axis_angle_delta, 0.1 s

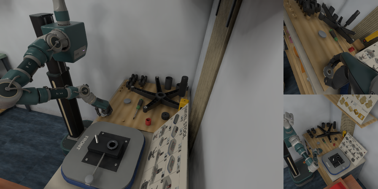R 331 -172 751, 0 -1 -100, 87 50 0, 36, tips 15 19 124, 24 71 125, 6 69 125, -10 41 58, -21 40 53. Base. Camera 741 -842 1429, -20 80 -57, 97 25 2

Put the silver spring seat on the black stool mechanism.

position: 0.1 -0.1 1.9; rotation: 0.75 0.13 0.64 0.1; gripper: 2.1; thumb: 0.1 1.4 -0.3; index: -0.1 -0.7 -0.2; middle: 0.0 -0.8 -0.3; ring: -0.1 0.1 -0.1; little: 0.0 0.1 -0.1
base: 0.0 0.0 0.0
